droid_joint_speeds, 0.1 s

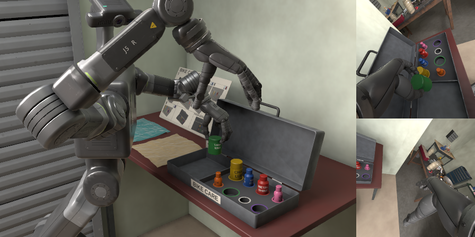R joints 30 110 14 102 111 -90 16, 316 -448 487, 0 0 -100, 100 0 0, 96, tips 15 -12 123, 21 106 124, 4 106 125, -13 107 122, -28 104 102. L joints 61 44 -59 137 51 -90 51, 362 96 177, 0 2 -100, -87 48 1, 41, tips 16 -15 124, 24 -71 125, 6 -72 126, -10 -43 56, -22 -42 51. Torso joints 304. Base. Camera 206 -1221 736, 1 94 -34, 100 -2 -2

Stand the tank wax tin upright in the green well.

[0.00, 0.00, 0.00, 0.00, 0.00, 0.00, 0.00, 0.00, 0.000, 0.000, 0.000, 0.000, 0.000, 0.000, 0.000, 0.000, 0.000, 0.000, 0.000, 0.000, 0.000, 0.000, 0.000, 0.17, -0.94, -0.38, -0.49, -0.57, -0.55, 0.53, 0.72, 0.000, 0.000, 0.000, 0.000, 0.000, 0.000, 0.000, 0.000, 0.000, 0.000, 0.000, 0.000, 0.000, 0.000, 0.000, 0.000, 0.000, 0.000, 0.00]
